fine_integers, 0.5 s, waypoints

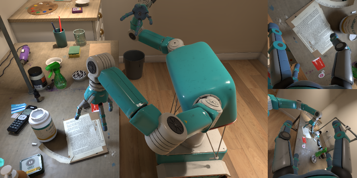R 381 -142 1032, 31 94 -14, 95 -31 3, 126, tips 0 -73 123, 72 0 123, 0 72 123, -72 0 123. L 569 280 848, 21 6 -98, 87 44 21, 121, tips 0 67 124, 96 0 109, 0 -67 124, -96 0 108. Camera 453 794 1406, -5 -75 -66, -100 6 0
38135,-14209,103180,-15491,-11487,-13735,12610,0,-7254,12322,7236,0,12329,0,7236,12329,-7236,0,12329,56865,28037,84789,15663,25372,2425,12081,0,6704,12414,9614,0,10868,0,-6718,12408,-9618,0,10808

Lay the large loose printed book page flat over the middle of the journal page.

38044,-14229,103109,-15488,-11495,-13737,12610,0,-7253,12323,7235,0,12329,0,7235,12329,-7235,0,12329,52265,24913,90989,15979,23720,3344,12610,0,7288,12307,9593,0,10808,0,-7254,12331,-9594,0,10834
